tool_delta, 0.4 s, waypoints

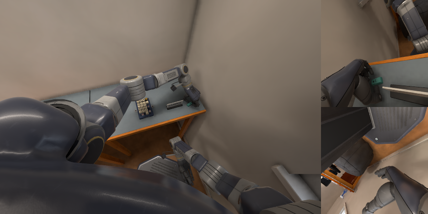R 166 782 -49, 34 -27 -90, 12 96 -24, 96, tips 15 -12 123, 21 106 124, 4 106 125, -13 107 122, -28 104 102. L 198 627 401, 5 100 -4, -75 6 66, 20, tips 17 -22 106, 17 -71 108, 6 -43 74, -10 -40 66, -22 -39 59. Base. Camera 1438, 0 86 52, 100 0 0

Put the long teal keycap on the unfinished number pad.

R500500500 L500501506500500500493t500495500i500505500m500500500r500499500l500500500 B500500500
